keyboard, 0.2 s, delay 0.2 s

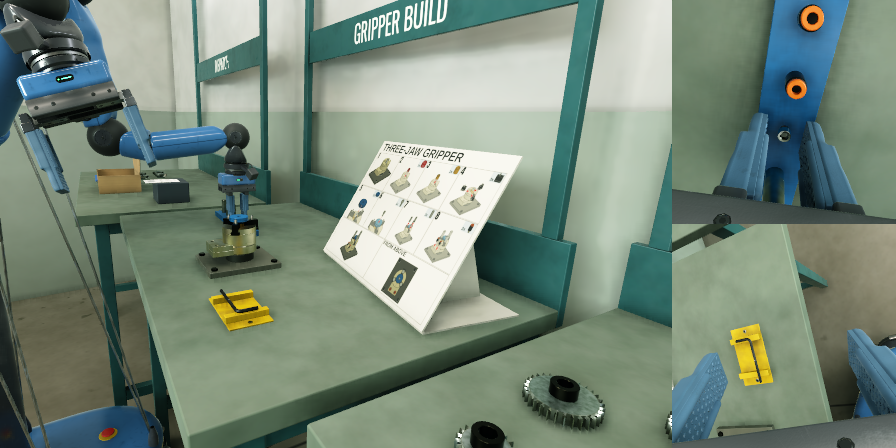R -284 66 511, 39 91 -15, -86 30 -42, 94. L -275 271 1153, 0 100 0, -86 0 -51, 27. Base. Camera 305, 1 24 97, 100 -3 0

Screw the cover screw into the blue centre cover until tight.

L> x27
